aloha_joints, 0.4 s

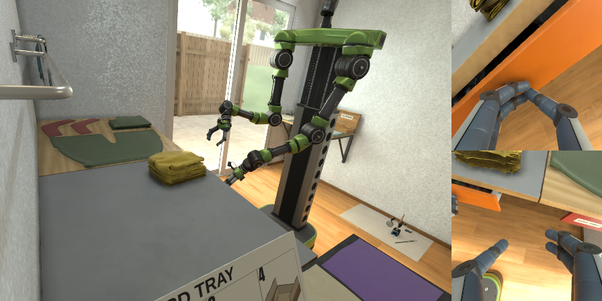R joints 29 -10 114 43 -100 42, 477 -318 897, 60 -5 -80, 20 -96 20, 60, tips 0 -39 146, 12 38 147, -12 38 147. L joints -28 13 56 25 -37 38, 613 -43 742, 84 -7 -54, -44 -67 -60, 0, tips 0 5 143, 12 -3 144, -12 -4 146. Torso joints 678. Base. Camera 1382 752 1382, -64 -67 -36, -75 65 12
[-0.490, 0.224, 0.981, 0.441, -0.652, 0.669, 0.00, 0.000, 0.005, 0.143, 0.012, -0.003, 0.144, -0.012, -0.004, 0.146, 0.507, -0.167, 1.984, 0.744, -1.746, 0.740, 0.47, 0.000, -0.039, 0.146, 0.012, 0.038, 0.147, -0.012, 0.038, 0.147, 0.678, 0.000, 0.000, 0.000]

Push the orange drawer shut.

[-0.485, 0.242, 0.956, 0.449, -0.648, 0.659, 0.00, 0.000, 0.005, 0.143, 0.012, -0.006, 0.146, -0.012, -0.004, 0.146, 0.506, -0.167, 1.983, 0.744, -1.746, 0.741, 0.48, 0.000, -0.039, 0.146, 0.012, 0.038, 0.146, -0.012, 0.038, 0.147, 0.678, 0.000, 0.000, 0.000]
